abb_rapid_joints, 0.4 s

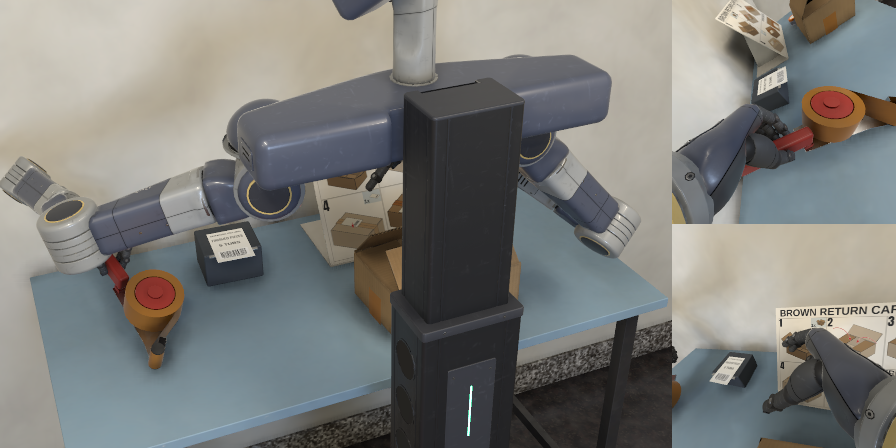R joints 89 41 -104 137 34 -55 65, 395 -73 239, 18 71 -68, 98 -12 14, 92, tips 15 -7 125, 24 101 125, 7 100 125, -10 41 66, -22 39 60. L joints 72 77 -91 57 116 -88 -93, 444 428 118, -8 -3 -100, -23 97 -1, 16, tips 14 -32 127, 22 -64 125, 3 -62 122, -12 -76 122, -28 -75 109. Torso joints 570. Base. Camera -1077 552 1053, 81 -31 -51, -37 -93 -2
T_ROB_R: MoveAbsJ [89.0,40.6,-104.1,137.3,34.5,-54.5,64.7], vmax, fine, tool0;
T_ROB_R: g_MoveTo 92.1;
T_ROB_R: Set_thumb [15.0,-6.8,124.6];
T_ROB_R: Set_index [23.9,100.6,125.3];
T_ROB_R: Set_middle [6.6,100.2,125.3];
T_ROB_R: Set_ring [-10.2,40.7,65.5];
T_ROB_R: Set_little [-21.7,38.7,59.9];
T_ROB_L: MoveAbsJ [71.6,76.6,-90.6,56.7,116.4,-88.1,-92.8], vmax, fine, tool0;
T_ROB_L: g_MoveTo 15.8;
T_ROB_L: Set_thumb [13.7,-32.3,126.5];
T_ROB_L: Set_index [22.2,-64.4,124.7];
T_ROB_L: Set_middle [2.5,-62.0,121.6];
T_ROB_L: Set_ring [-12.5,-75.5,121.7];
T_ROB_L: Set_little [-27.7,-75.0,109.0];
Set_torso [569.7];
Set_base [0.0,0.0,0.0];

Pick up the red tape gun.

T_ROB_R: MoveAbsJ [89.2,40.5,-104.4,137.2,34.4,-54.4,64.6], vmax, fine, tool0;
T_ROB_R: g_MoveTo 91.8;
T_ROB_R: Set_thumb [15.0,-6.9,124.5];
T_ROB_R: Set_middle [6.6,100.3,125.3];
T_ROB_R: Set_ring [-10.3,40.9,65.1];
T_ROB_R: Set_little [-21.4,38.6,59.9];
T_ROB_L: MoveAbsJ [81.4,80.6,-88.8,72.9,118.8,-90.0,-84.4], vmax, fine, tool0;
T_ROB_L: g_MoveTo 0.6;
T_ROB_L: Set_thumb [14.6,-65.8,113.4];
T_ROB_L: Set_index [21.1,-48.9,118.7];
T_ROB_L: Set_middle [4.3,-48.0,114.6];
T_ROB_L: Set_ring [-12.4,-75.4,121.7];
T_ROB_L: Set_little [-27.7,-74.8,109.0];
